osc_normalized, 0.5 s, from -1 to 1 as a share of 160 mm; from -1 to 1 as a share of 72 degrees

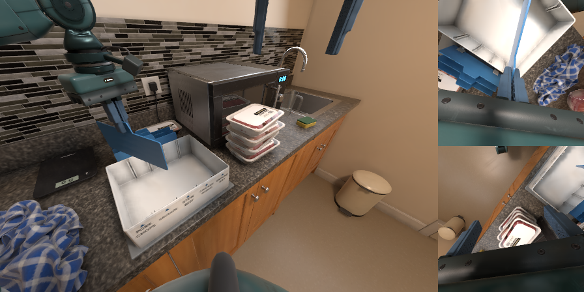R 401 -114 1314, 0 0 -100, 0 100 0, 110. L 420 240 1153, 1 -1 -100, -91 41 -1, 3. Base. Head 1 37. Camera 116 2 1324, 80 2 -60, 2 -100 0

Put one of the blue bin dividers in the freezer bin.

[0.000, 0.000, 0.000, 0.000, 0.000, 0.000, -1.00, -0.261, -0.049, -0.032, 0.001, -0.001, -0.298, 1.00, 0.000, 0.000, 0.000, 0.000, 0.000]
